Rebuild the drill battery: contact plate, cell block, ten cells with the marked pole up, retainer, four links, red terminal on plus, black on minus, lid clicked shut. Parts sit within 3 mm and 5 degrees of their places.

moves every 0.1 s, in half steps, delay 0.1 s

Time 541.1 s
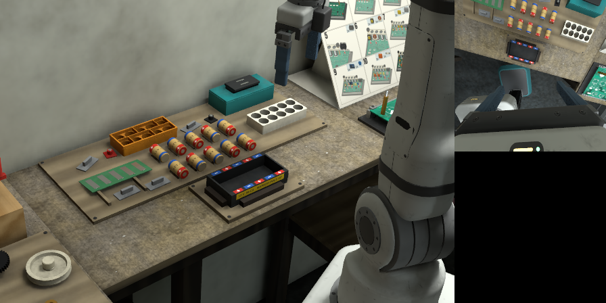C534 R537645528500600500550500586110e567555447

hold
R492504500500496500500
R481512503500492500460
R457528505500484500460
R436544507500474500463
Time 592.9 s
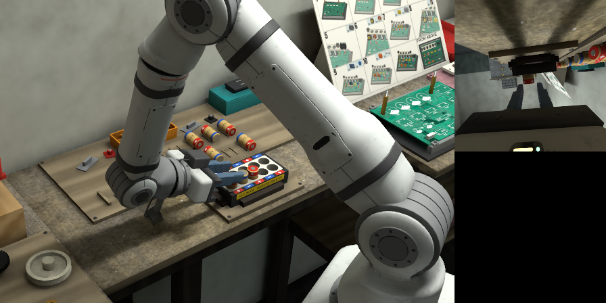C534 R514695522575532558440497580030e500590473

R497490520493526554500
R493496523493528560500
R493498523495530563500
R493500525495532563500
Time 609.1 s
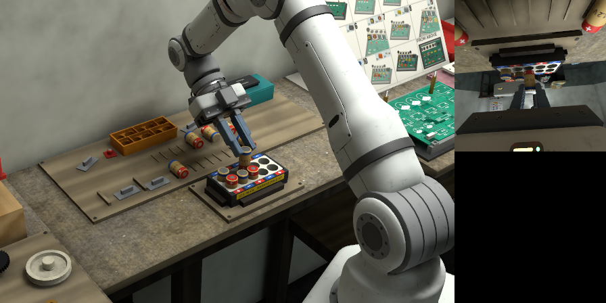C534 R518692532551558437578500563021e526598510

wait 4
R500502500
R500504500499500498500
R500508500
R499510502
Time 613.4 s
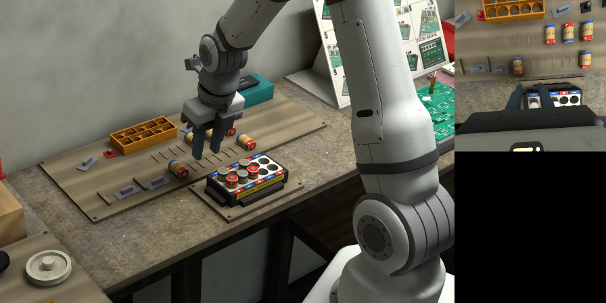C534 R498696534486598514578502563032e541567479

R462510504541502530500
R470508502529500523500
R477504500518498516500
hold
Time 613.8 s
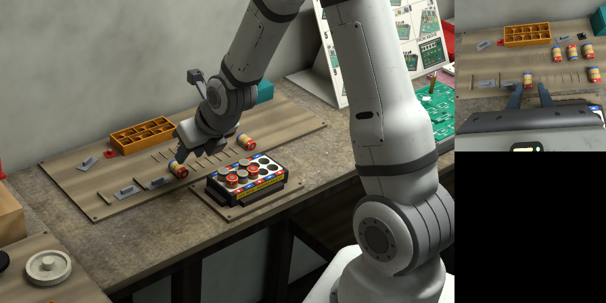C534 R490698535467585542578500562032e538567477

R496500499503500503500
hold
hold
hold
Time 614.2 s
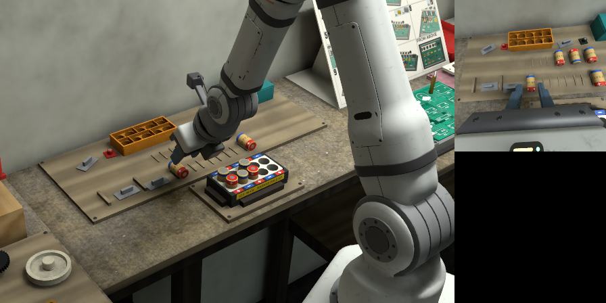C534 R488699535463582545578500563032e537568477

R502512501
R502526501501500498500
R502542501
R501546498
R501538498498500499500
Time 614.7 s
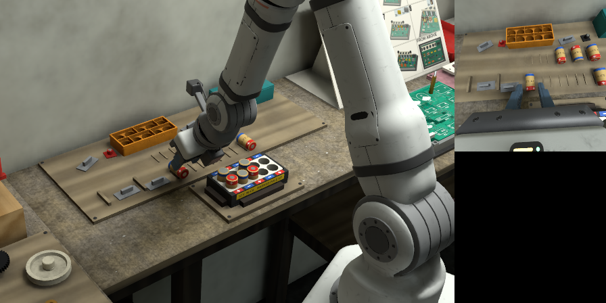C534 R488703535464582545578500563032e534570481

R501522498
R500508500
hold
hold
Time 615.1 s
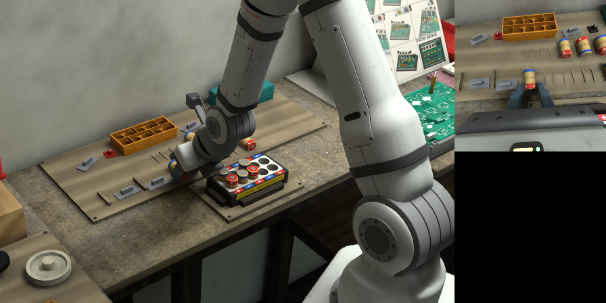C534 R489709535464582544578500563032e531574484

R500500500500500500479
hold
hold
hold
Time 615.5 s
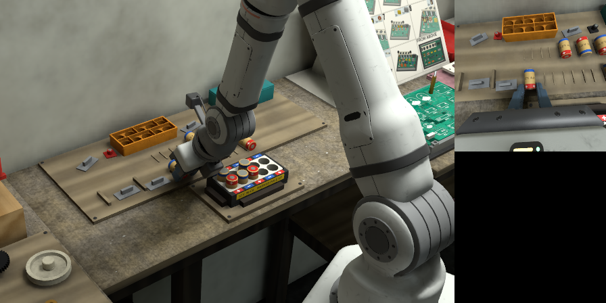C534 R488709535464582544578500563022e531574485

hold
hold
R500492500
R502484501
R504472499497500497500
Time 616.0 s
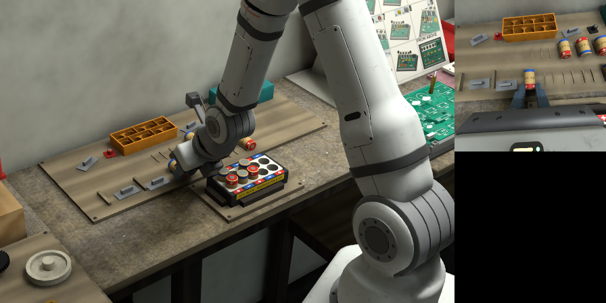C534 R488708535464582544578500563021e531574484

R509464498490500491500
R517458499481502486500
R522458496474500482500
R531460494465500476500
